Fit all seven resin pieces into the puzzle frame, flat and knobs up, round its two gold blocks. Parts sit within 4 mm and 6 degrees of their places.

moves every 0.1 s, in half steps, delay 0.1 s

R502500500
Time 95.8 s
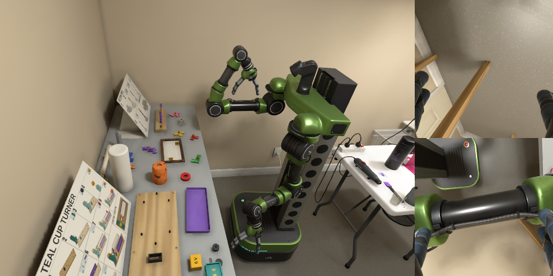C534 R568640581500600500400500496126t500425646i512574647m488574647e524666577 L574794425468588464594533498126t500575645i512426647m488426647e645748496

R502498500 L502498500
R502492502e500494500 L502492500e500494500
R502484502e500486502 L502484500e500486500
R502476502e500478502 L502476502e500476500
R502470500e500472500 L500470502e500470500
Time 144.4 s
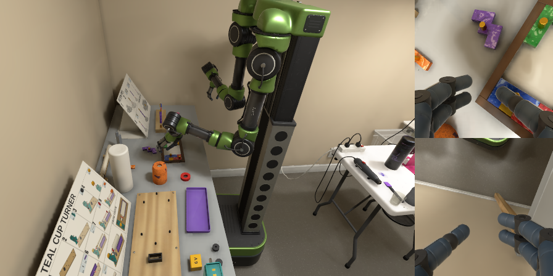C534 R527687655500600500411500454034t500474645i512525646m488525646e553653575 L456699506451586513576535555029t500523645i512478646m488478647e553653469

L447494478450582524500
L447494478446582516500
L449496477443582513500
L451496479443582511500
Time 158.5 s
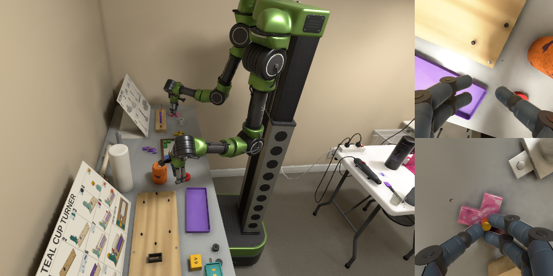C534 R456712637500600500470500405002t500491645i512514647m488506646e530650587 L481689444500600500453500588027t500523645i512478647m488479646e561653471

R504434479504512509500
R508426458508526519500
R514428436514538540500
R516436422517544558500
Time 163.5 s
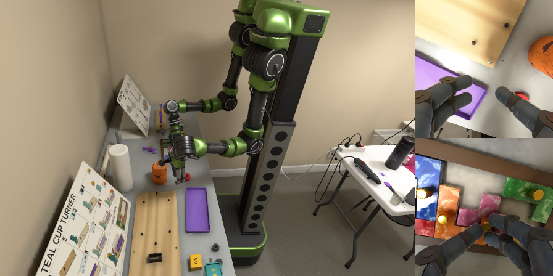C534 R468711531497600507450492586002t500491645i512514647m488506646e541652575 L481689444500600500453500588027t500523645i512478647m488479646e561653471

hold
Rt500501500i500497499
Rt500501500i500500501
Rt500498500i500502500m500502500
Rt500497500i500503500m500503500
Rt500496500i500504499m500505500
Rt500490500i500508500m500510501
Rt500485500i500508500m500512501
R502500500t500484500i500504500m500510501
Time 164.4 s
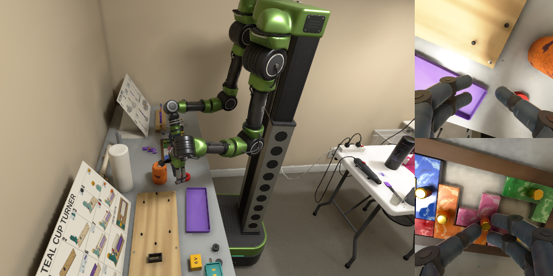C534 R468711531497600507450492586010t500487645i512518646m488511646e541652575 L481689444500600500453500588027t500523645i512478647m488479646e561653471

Rt500487500
Rt500491501m500503500
hold
R502498500t500497501
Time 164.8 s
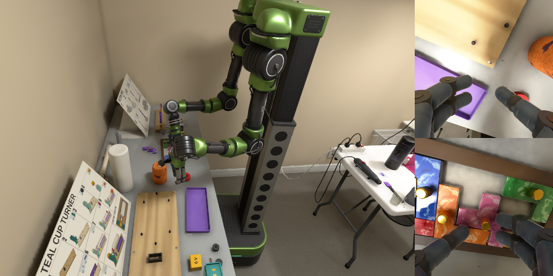C534 R468711531497600507450493586032t500473644i512523647m488521647e541652575 L481689444500600500453500588027t500523645i512478647m488479646e561653471

R502488500t500498501
R502470500t500500501
R503458506495492507500t500504500
R503456516490476520500t500505500
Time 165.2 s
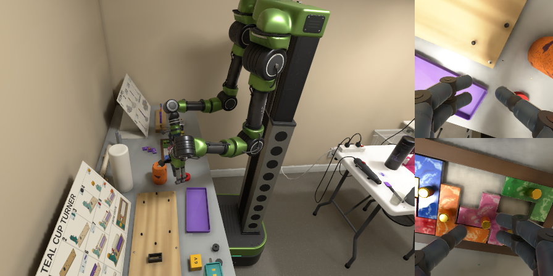C534 R468709531497600507450493586034t500471646i512523646m488522647e541652575 L481689444500600500453500588027t500523645i512478647m488479646e561653471

R507464525485460538500t500505500
R508470533482452556500
R509476539486444564500
R509478545496436562500
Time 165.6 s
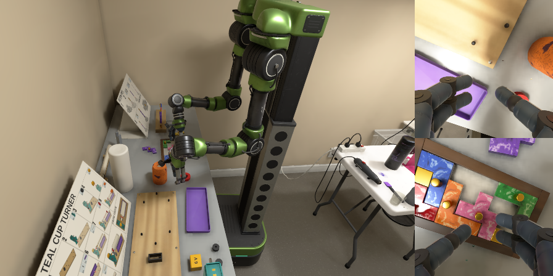C534 R468703533482598499438490578029t500476646i512523646m488522647e551653578 L481689444500600500453500588027t500523645i512478647m488479646e561653471

R505482550511428555500
R503488550525424548500
R503492550537424542500
R503494548545424534500
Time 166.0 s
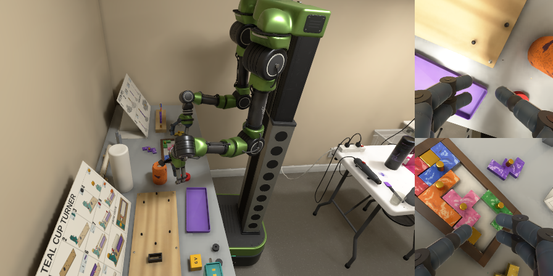C534 R469699542450585482419461544028t500477646i512523646m488522647e565652582 L481689444500600500453500588027t500523645i512478647m488479646e561653471

R503494548552426527500
R503496548557426522500
R503498548558428517500
R501498547560428515500
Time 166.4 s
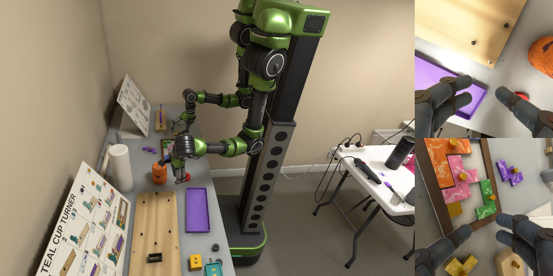C534 R469698551443580481420441491028t500477646i512523646m488522647e569651584 L481689444500600500453500588027t500523645i512478647m488479646e561653471

R501500547561430511500
R501502549563430508500
R501504549564430502500
R502504551562428494500
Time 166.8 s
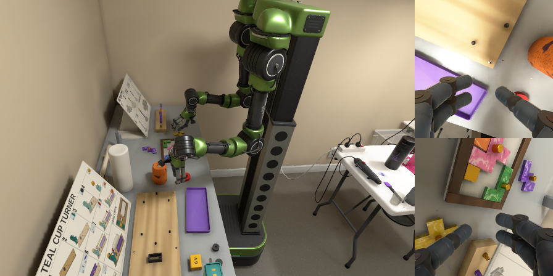C534 R468698559444582485441448438028t500477646i512523646m488522647e570651585 L481689444500600500453500588027t500523645i512478647m488479646e561653471

R499504549555430481500
R499508547549432466500
R496512542539438450500
R495514538530446433500
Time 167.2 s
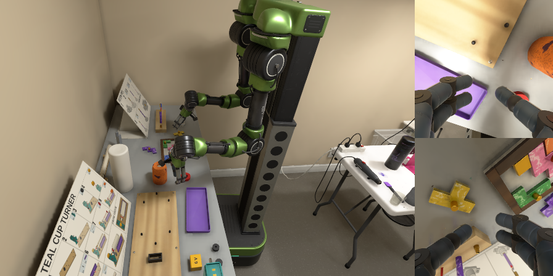C534 R468699568457590493472479406028t500477646i512523646m488522647e568651585 L481689444500600500453500588027t500523645i512478647m488479646e561653471

R493516530520454435500
R496518523511462449500
R499516516504474469500
R504508509503486485500
